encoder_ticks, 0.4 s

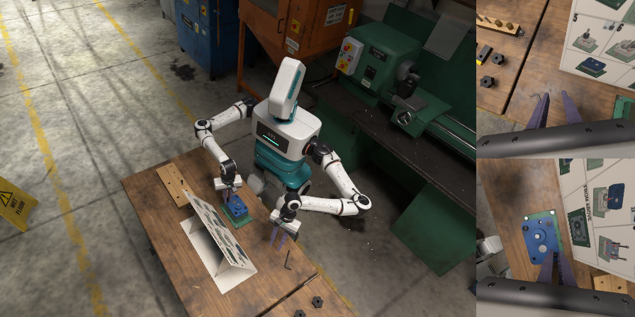R joints 90 11 -85 85 -90 95 18, 460 5 976, 1 1 -100, 83 -55 0, 12. L joints 82 68 -73 115 -106 89 58, 488 341 999, 33 8 -94, 22 -98 0, 32. Torso joints 380. Base. Camera 1111 630 2310, -50 -44 -75, -69 72 4
3076,2170,1083,3015,1020,3126,2250,12,2984,2821,1213,3352,844,3066,2705,32,380,0,0,2048

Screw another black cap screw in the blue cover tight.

3076,2172,1083,3022,1018,3128,2878,8,2984,2821,1213,3353,844,3066,2706,32,380,0,0,2048
